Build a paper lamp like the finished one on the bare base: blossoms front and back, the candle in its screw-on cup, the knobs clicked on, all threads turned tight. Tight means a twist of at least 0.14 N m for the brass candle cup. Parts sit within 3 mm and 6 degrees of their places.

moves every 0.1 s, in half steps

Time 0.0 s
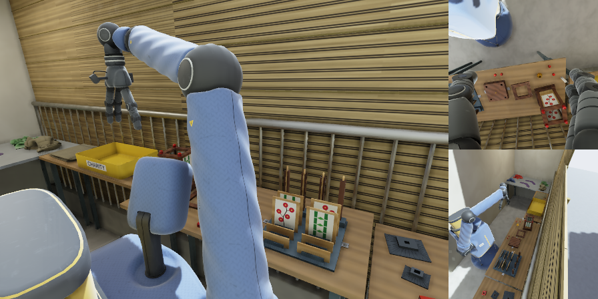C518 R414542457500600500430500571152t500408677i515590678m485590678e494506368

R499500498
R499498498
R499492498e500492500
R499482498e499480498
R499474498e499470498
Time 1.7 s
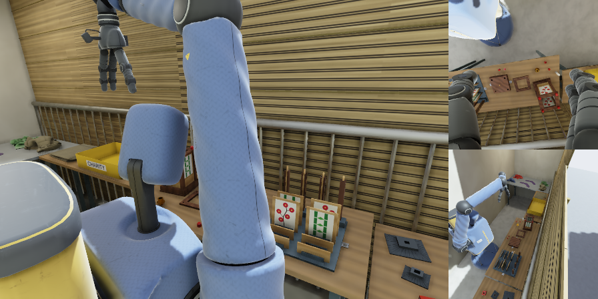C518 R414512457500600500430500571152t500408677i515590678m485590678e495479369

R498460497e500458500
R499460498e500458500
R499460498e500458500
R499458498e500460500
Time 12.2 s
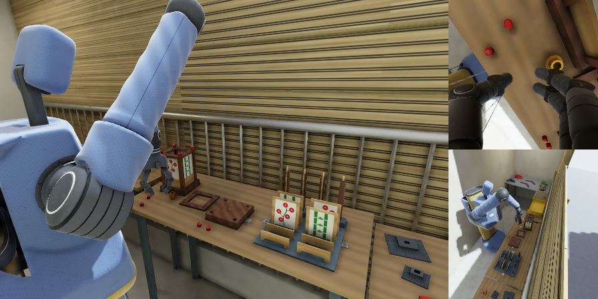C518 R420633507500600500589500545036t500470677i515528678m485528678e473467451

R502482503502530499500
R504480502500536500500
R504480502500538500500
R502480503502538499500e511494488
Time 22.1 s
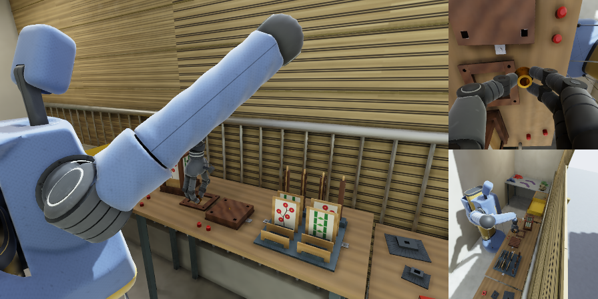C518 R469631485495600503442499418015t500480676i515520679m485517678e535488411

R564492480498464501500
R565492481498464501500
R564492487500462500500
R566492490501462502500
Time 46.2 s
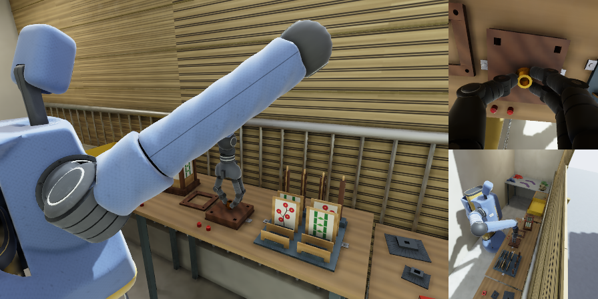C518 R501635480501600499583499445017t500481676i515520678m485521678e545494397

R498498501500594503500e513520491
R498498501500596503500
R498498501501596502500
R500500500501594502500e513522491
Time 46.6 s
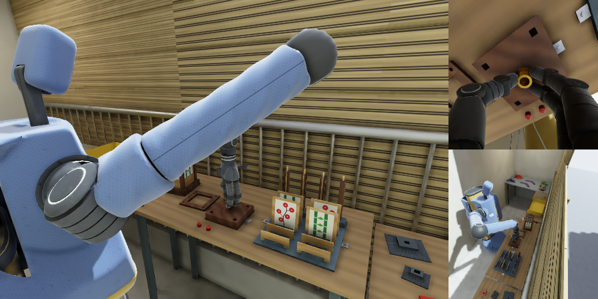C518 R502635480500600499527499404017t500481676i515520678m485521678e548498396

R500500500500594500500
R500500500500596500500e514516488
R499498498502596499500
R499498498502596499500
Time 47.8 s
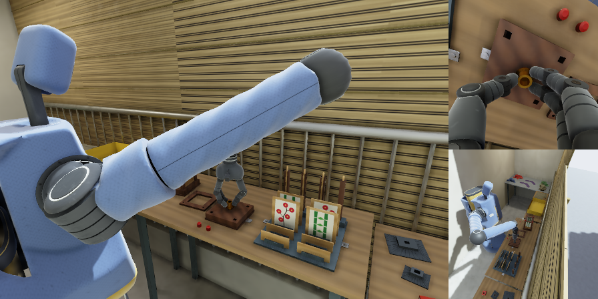C518 R502635479499600501402499521017t500481676i515520679m485521678e554509391

R496500498499596498500e504510502
R496500498497596500500
R496498498499594498500e502512506
R497498500499594498500
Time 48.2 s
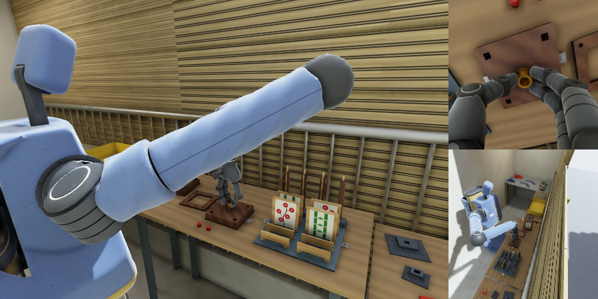C518 R502635479500600502447498585017t500481675i515520679m485521678e556512391

R496500501497596500500e501508509
R496500501497596500500
R496500501496594498500
R497500500497592500500e500510510
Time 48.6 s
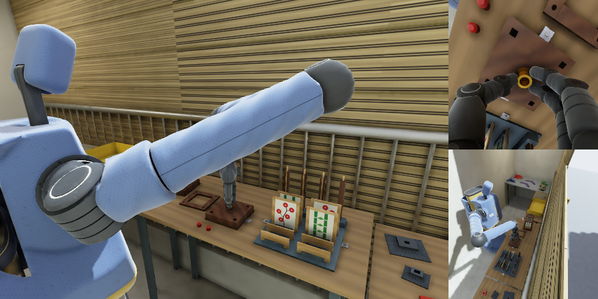C518 R501635479501600501515499599017t500481676i515520679m485521678e557515391

R497500500497578500500
R497500500497558500500
R497500500498534501500
hold
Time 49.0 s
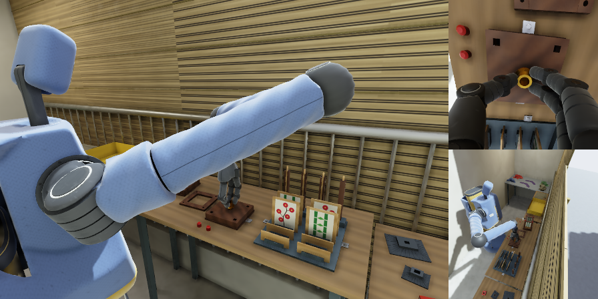C518 R501635479501600502550498586017t500481676i515520679m485521678e557516392

hold
R497498500497496500500t500519492m500483494
R497498500497494500500t500514495i500487495m500487496
R497500500498494501500t500502498i500497497m500497498
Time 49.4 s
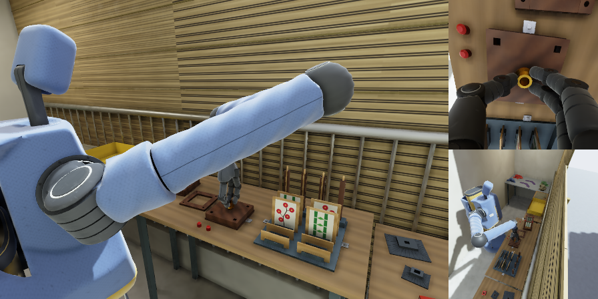C518 R501635479501600501548498588017t500481676i515520679m485521678e557516392

R499500498498490501500t500494501i500504500m500504500e497496502
R499500498498474501500t500492501i500506500m500505500
R500498500498454501500t500492501i500506500m500506500
R500498500500432500500t500496500i500503500m500503500e494488499
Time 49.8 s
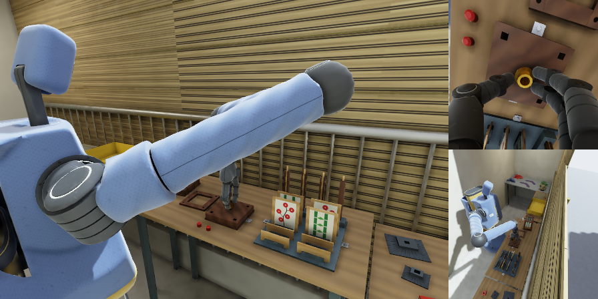C518 R501635479500600501524499597030t500473677i515526678m485525678e557515392

R498498501500414500500t500499500m500501500
R498498501500406500500
R500500500500404500500e496488498
R501500502502406499500
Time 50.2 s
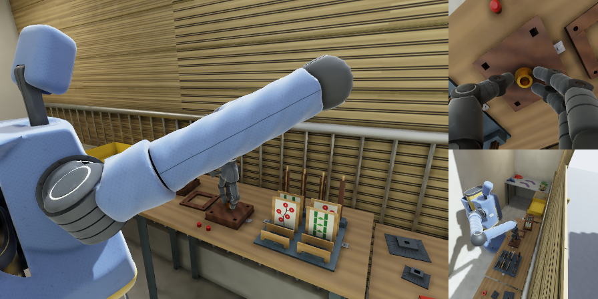C518 R502635479500600501456499590031t500473676i515526678m485526678e556512392

R500498503502404499500
R498500501500404500500e494488502
R498500501500404500500
R498498501502406499500e491482501
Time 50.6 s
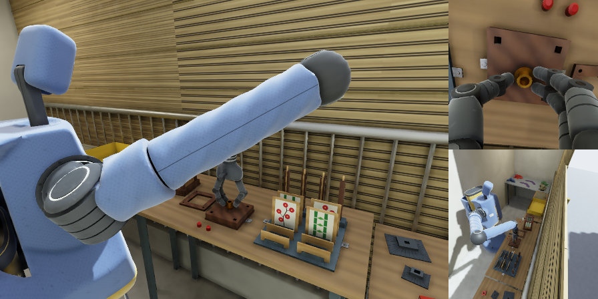C518 R502635479499600501408499538031t500473676i515526678m485526678e554510392

R500498503502406499500
R497498502500404500500
R497500502500404500500e493488505
R497498502502404499500
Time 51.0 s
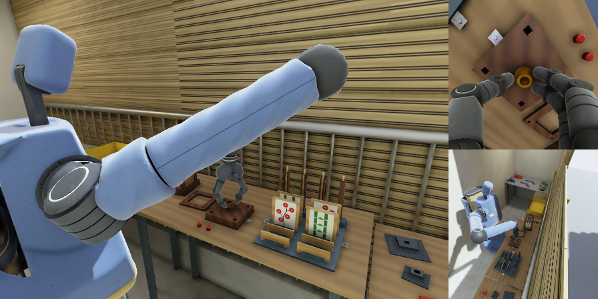C518 R502635480499600500405499468031t500473676i515526678m485526678e553507393

R497498502502404499500e491484504
R497500502500406500500
R497500502500406500500e490484507
R496498501502404499500
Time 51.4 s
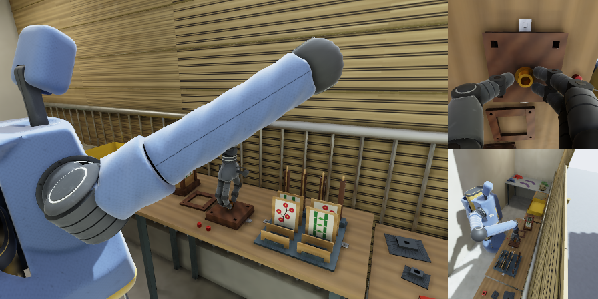C518 R502635480499600500450499413031t500473676i515526678m485526678e551503394

R494498499502404499500e491482504
R494500499500406500500
R496500501500404500500e489484505
R496500501500404500500
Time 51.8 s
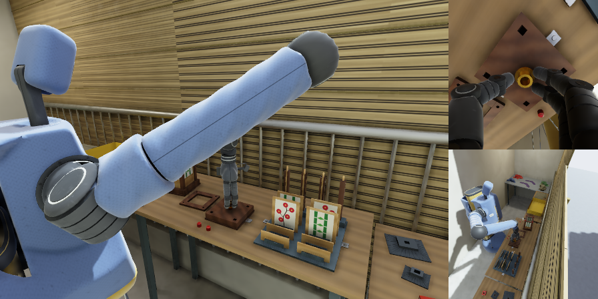C518 R501635480500600499520499402031t500473676i515526678m485526678e548500395

R494498499502404499500e490482502
R496498498503406500500
R496500498501406502500e490484502
R497500500500404500500
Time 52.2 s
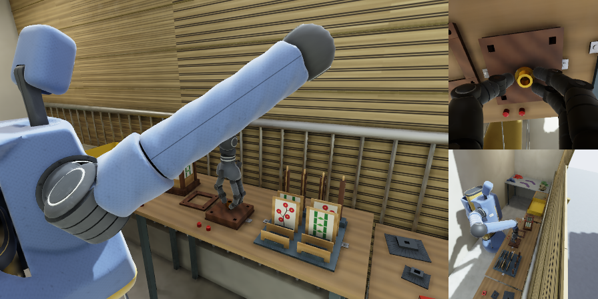C518 R501635480500600499579500439031t500473676i515526678m485526678e546496396

R497498500502404499500
R496498498502404499500e490484502
R498500497500404500500
R497498500500412500500e488482504
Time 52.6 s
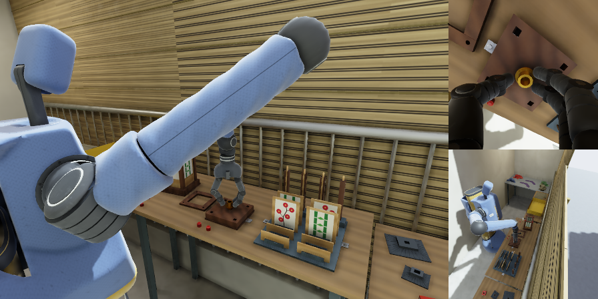C518 R501635480500600499600500498031t500473676i515526678m485526678e544492397

R499500498500432500500
R499498498502456499500
R497500500500480500500
R497500500500496500500
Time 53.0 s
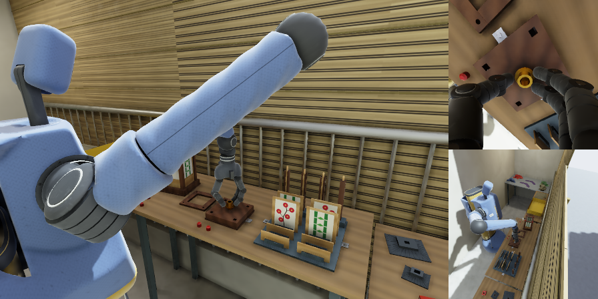C518 R501635479500600500594500533031t500473676i515526678m485526678e542490397

R498500501
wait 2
Rt500504500i500496500m500496500
Rt500505500i500495500
Ri500495500m500495500
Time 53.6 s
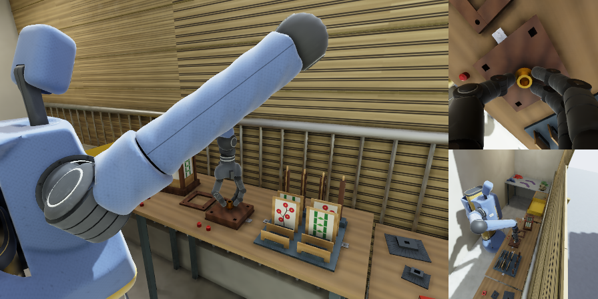C518 R501635480500600500594500533024t500476676i515522678m485523678e542490397

Rt500505500i500495500m500495500
Rt500505500i500495500m500495500
Ri500495500m500501500
Rt500503499i500497499m500497499
Rt500511495i500491496m500491496
R497500500t500514494i500488495m500488496
hold
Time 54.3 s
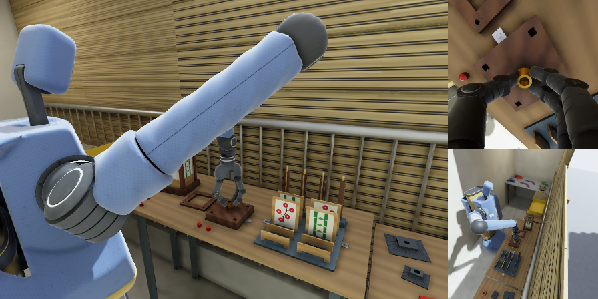C518 R501635480501600500594499533018t500480676i515520678m485521678e542490397

R497498500500504500500
R497498500500526500500
R496498501498554501500t500514494m500488496e506510498
R497498502498576501500
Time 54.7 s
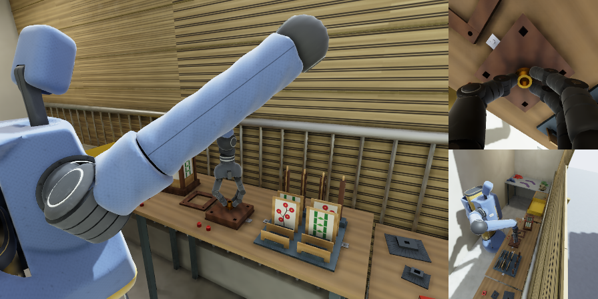C518 R501635480501600499600499506018t500480676i515520679m485521678e543491397

R497500502500588500500t500516493i500486494m500486495e512516496
R498500501501594502500t500517492i500484493m500484494
R498498501500596503500t500519491i500483493m500483494e514518492
R498498501500596503500
